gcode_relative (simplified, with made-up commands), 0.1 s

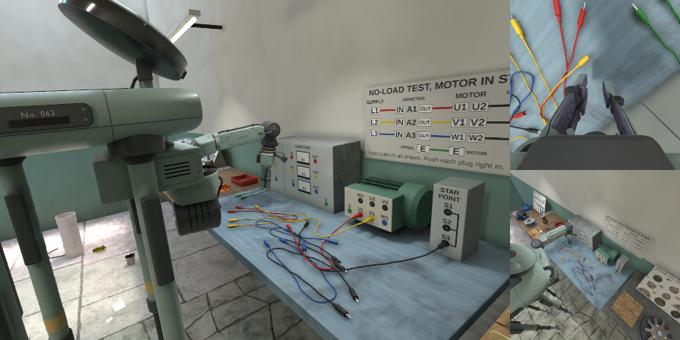R 645 319 101, -11 10 -99, 68 73 0, 26. Base. Camera 39 -646 437, 49 84 -23, 85 -51 -8

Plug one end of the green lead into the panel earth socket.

G91 G1 X-2.5 Y21.8 Z-0.3 A0.0 B0.4 C6.1 S26.0
